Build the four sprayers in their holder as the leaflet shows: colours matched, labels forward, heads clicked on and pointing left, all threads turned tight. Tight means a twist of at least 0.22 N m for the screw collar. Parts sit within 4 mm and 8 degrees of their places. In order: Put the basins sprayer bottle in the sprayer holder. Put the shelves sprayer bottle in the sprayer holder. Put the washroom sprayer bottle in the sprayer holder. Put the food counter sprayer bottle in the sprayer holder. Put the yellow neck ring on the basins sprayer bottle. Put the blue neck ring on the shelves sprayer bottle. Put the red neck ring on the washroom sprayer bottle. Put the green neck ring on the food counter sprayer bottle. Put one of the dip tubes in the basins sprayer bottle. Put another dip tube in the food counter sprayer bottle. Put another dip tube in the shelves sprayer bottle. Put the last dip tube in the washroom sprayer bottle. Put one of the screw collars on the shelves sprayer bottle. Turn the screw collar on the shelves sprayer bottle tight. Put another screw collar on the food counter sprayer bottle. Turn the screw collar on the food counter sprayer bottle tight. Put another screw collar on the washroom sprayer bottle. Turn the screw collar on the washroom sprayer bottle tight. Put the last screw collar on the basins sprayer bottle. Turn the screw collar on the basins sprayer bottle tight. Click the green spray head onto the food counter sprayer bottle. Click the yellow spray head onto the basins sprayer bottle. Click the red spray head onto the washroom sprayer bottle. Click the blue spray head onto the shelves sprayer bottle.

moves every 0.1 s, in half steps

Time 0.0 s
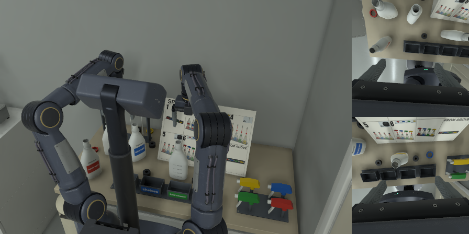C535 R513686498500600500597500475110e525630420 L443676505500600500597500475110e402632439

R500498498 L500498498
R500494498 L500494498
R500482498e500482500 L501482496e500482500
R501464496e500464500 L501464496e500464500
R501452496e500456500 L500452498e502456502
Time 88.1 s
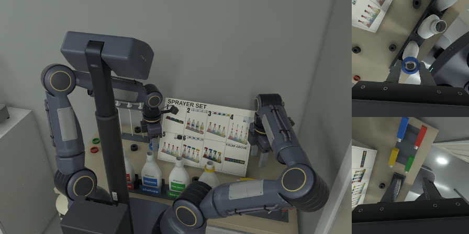C535 R571692456500600500523500403052e574642378 L477702488500600501525500403038e410613462

L468504485
L483512491500498500500
L492510497
L496502499500498500500
hold
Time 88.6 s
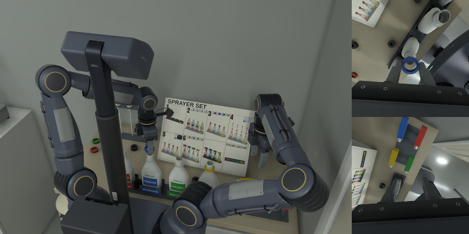C535 R571692456500600500523500403052e574642378 L474704486500600500527500404038e407613460

hold
L498512500
L498526500
L498526500
L498520500
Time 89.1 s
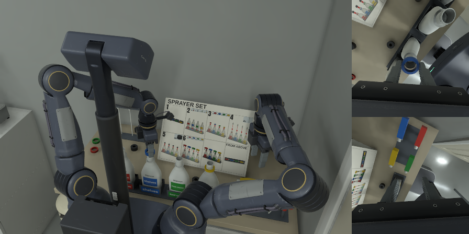C535 R571692456500600500523500403052e574642378 L474708486500600500527500404038e409613461

L496522497
L498526498
L498526500
L498522500
L496518497
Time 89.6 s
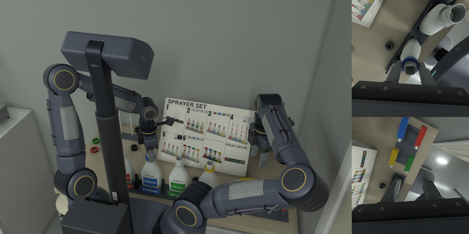C535 R571692456500600500523500403052e574642378 L474715486500600500527500404038e411614464

L496512497
L498504500
hold
hold
hold
L498500498500500500518
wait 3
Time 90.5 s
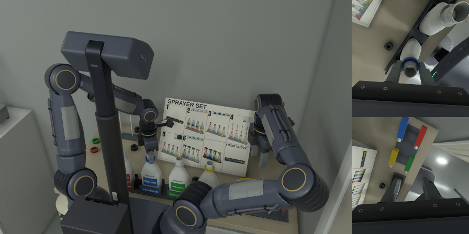C535 R571692456500600500523500403052e574642378 L474717486500600500527500404038e412614465

hold
hold
hold
hold
L496488497
L496472497
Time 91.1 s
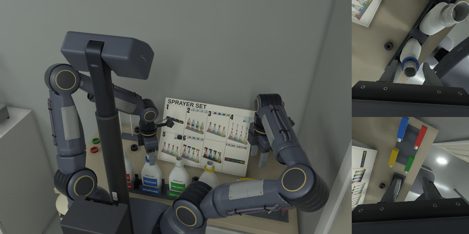C535 R571692456500600500523500403052e574642378 L474716486500600500527500404056e412614465

L498456500
L496446501
L484448510500498500500
L468466526500494500500
L449488545500490500500
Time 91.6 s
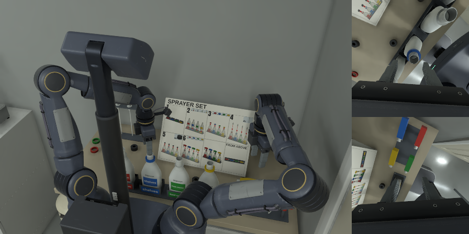C535 R571692456500600500523500403052e574642378 L471704489500600500529500404056e406613459

L430508562500486500500
L418524573500484500500
L414534576500482500500
L414544574500482500500
L417552573500484500500
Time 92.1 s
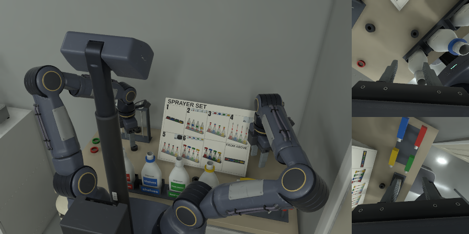C535 R571692456500600500523500403052e574642378 L449711509500600500543500410056e400614461

L417554569502484500500
L417558567502484500500
L418556565502484500500
L418556565502484500500
L416558564500484500500
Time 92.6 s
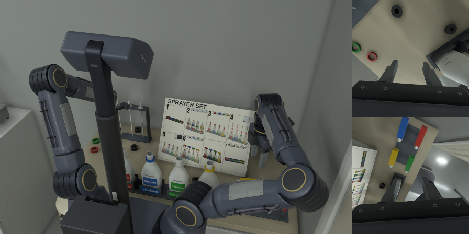C535 R571692456500600500523500403052e574642378 L427727527500600500557500418056e399620473

L416556564500484500500
L415558566502484500500
L417558567502484500500
L424558560502486500500
L434560553502488500500
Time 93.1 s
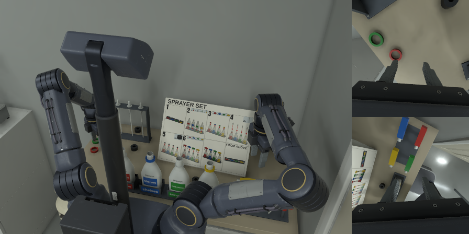C535 R571691456500600500523500403052e574642378 L404743545500600500568499427056e394632488

L454552538502490500500
L473542520
L489526508
L498510502
hold
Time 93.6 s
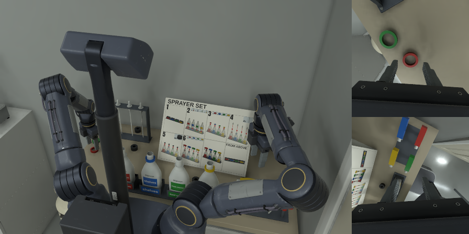C535 R571691456500600500523500403052e574642378 L397753551500600500571500430056e392640495

hold
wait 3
L502498498
hold
hold
hold
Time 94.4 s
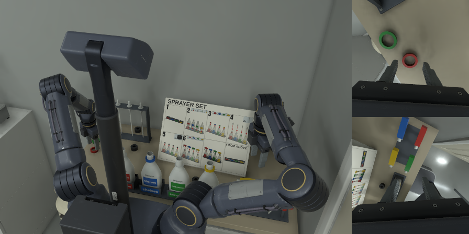C535 R571691456500600500523500403052e574642378 L397753551500600500571500430056e392640495

L498512500
L498526500500498500500
L498532500
L500528500
L500516498
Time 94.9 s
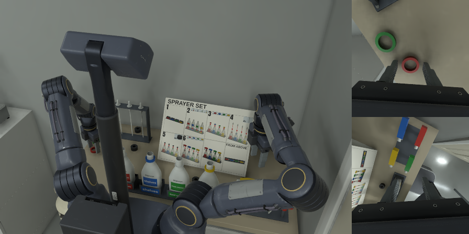C535 R571691456500600500523500403052e574642378 L397759552500600500572500431056e393644498

hold
hold
hold
L498500498498500500460
L498500498498500500460
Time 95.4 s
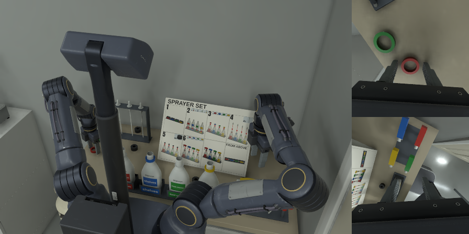C535 R571691456500600500523500403052e574642378 L397760551500600499572500431056e393644498

L500498498500500500460
L500498498500500500460
L498498498500500500460
hold
L500496498
L503482496
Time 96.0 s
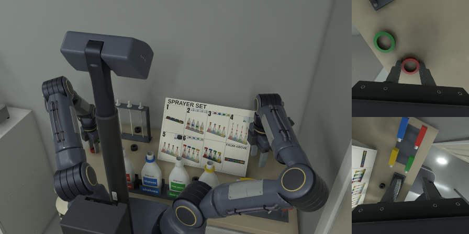C535 R571691456500600500523500403052e574642378 L397760551500600499572500431039e393644498

L505464491500498500500
L518442476500494500500
L534428459500490500500
L547420440500484500500
L555418429500480500500
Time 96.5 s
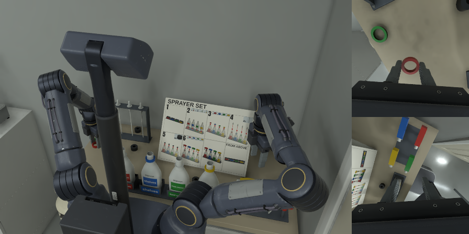C535 R571691456500600500523500403052e574642378 L404744543500600500577500436039e395631487

L559418426500480500500
L560418424498480500500
L560418424498480500500
L562420424498480500500
L562422420498480500500
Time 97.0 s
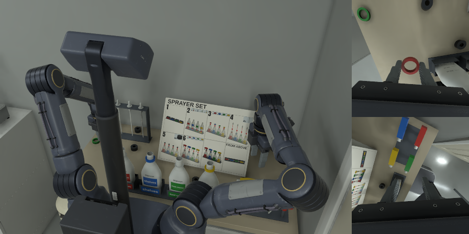C535 R571692456500600500523500403052e574642378 L421722523500600500588500452039e398616465

L562426420498480500500
L560432424498480500500
L557438426498482500500
L552450433498484500500
L545462442500486500500
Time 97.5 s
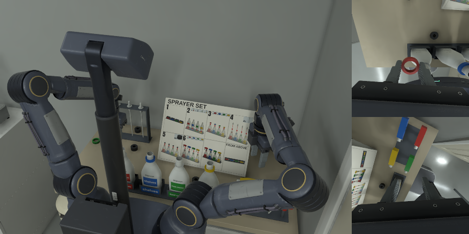C535 R571692456500600500523500403052e574642378 L437705503500600500595500468039e393612448

L538474449500488500500
L530488458498492500500
L518504472498494500500
L508514485
L503510494
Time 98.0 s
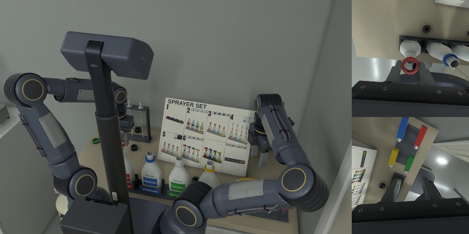C535 R571692456500600500523500403052e574642378 L445703494500600500597500475039e392612446

hold
L498500500
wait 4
L496500499
hold
hold
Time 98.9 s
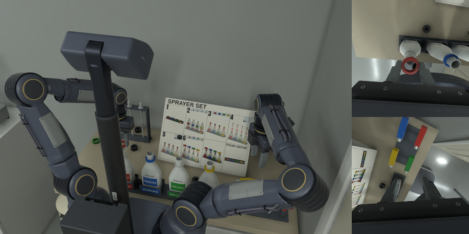C535 R571692456500600500523500403052e574642378 L445704494500600500597500475039e392612446

hold
L498514500
L498528500
L498528500
L498520500
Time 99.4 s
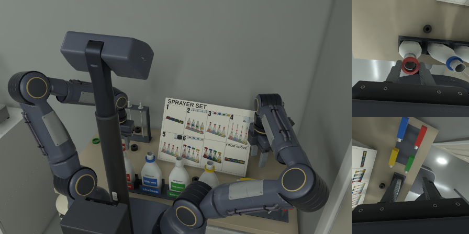C535 R571692456500600500523500403052e574642378 L445709494500600499597500475039e394612448

L498522500
L498524498
L498526498
L496524497
L496518499
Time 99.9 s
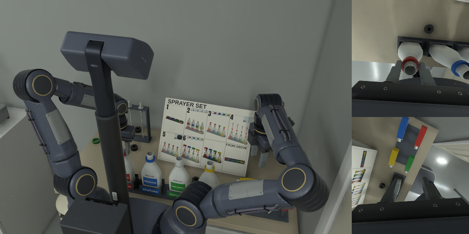C535 R571692456500600500523500403052e574642378 L445716494500600499597500475039e396612451

L498512500
hold
hold
hold
L498500498500500498517
hold
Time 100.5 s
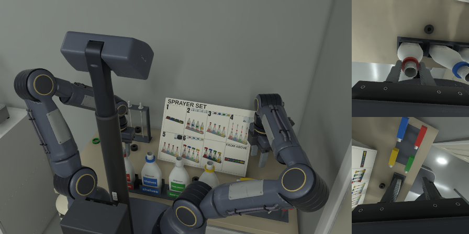C535 R571692456500600500523500403052e574642378 L445717494500600500597499475039e397612452

L498500500500500500500
hold
hold
hold
L498490498
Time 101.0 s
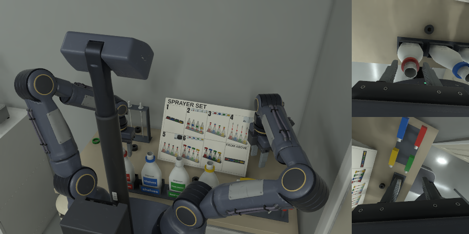C535 R571692456500600500523500403052e574642378 L445717494500600499597500475056e397612452

L498476498
L498460500
L498444500
L493448509
L482464524500504500500
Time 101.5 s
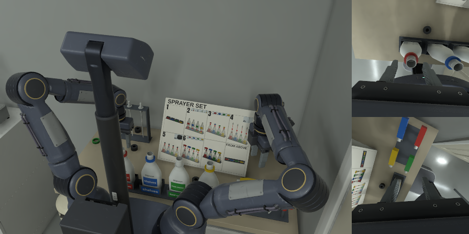C535 R571691455500600500523500403052e574642378 L444705496500600500597500475056e393612447

L469486544500506500500
L458506565500508500500
L450522578502510500500
L445536583502512500500
L441546584502512500500
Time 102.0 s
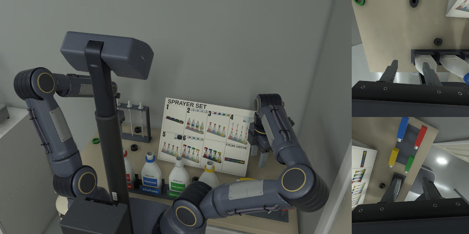C535 R571691456500600500523500403052e574642378 L431710515500600500594500466056e396613454

L439552584502512500500
L439554582502512500500
L442556578502510500500
L442560580502510498500
L442560578502512498500
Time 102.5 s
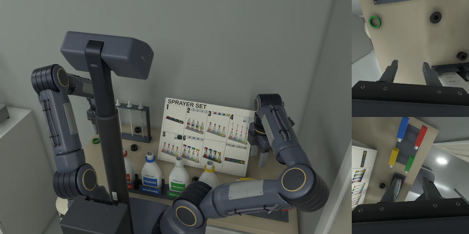C535 R571692456500600500523500403052e574642378 L415725538501600500590499456056e399620474

L442560578502512500500
L444560581502510500500
L448560581502510500500
L452560582502512500500
L459558575502510500500
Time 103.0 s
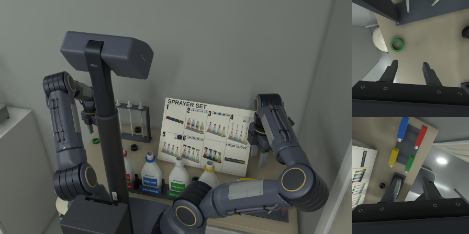C535 R571691456500600500523500403052e574642378 L400742560500600500584500447056e397637494

L464558563500508500500
L475552547
L488540527502502500500
L497522510
L500508502
